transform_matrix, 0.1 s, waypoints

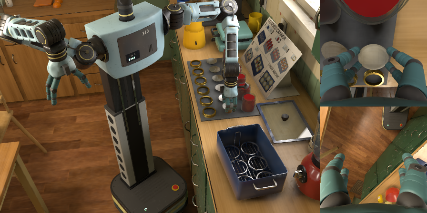R 264 -394 1410, 0 0 -100, 0 100 0, 112, tips 19 -66 131, 19 66 131, -19 66 131, -19 -66 131. L 348 344 959, 0 0 -100, 81 -59 0, 51, tips 19 33 131, 19 -34 131, -19 -34 131, -19 34 131. Base. Camera 1195 -673 2081, -62 44 -65, 62 78 -8
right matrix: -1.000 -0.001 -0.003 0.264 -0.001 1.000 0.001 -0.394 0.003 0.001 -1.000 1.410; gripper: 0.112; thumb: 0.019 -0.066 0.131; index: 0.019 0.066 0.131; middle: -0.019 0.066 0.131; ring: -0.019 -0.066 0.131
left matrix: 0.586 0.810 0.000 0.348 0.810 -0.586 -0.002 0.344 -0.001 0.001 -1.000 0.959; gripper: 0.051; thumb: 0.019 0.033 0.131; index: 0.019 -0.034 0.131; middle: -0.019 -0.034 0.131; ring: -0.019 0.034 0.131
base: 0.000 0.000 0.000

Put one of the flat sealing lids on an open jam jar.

right matrix: -1.000 -0.002 -0.001 0.264 -0.002 1.000 0.001 -0.394 0.001 0.001 -1.000 1.410
left matrix: 0.429 0.903 0.001 0.354 0.903 -0.429 -0.001 0.353 -0.001 0.002 -1.000 1.028; gripper: 0.036; thumb: 0.019 0.030 0.130; index: 0.019 -0.029 0.130; middle: -0.019 -0.029 0.130; ring: -0.019 0.029 0.130
base: 0.000 0.000 -0.001
